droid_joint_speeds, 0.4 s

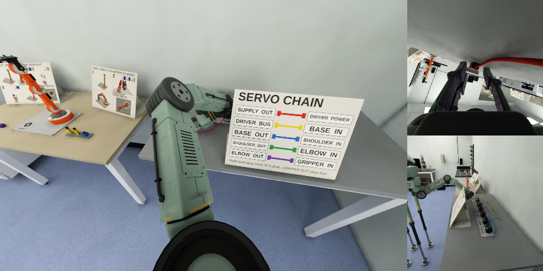R joints -28 114 129 81 -92 -112 13, 744 172 25, -30 82 -49, -83 -47 -29, 35. Torso joints 617. Base. Camera 237 10 500, 71 9 -70, 12 -99 0

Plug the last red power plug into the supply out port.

[0.00, 0.00, 0.00, 0.00, 0.00, 0.00, 0.00, 0.94, 0.000, 0.000, 0.000, 0.000]
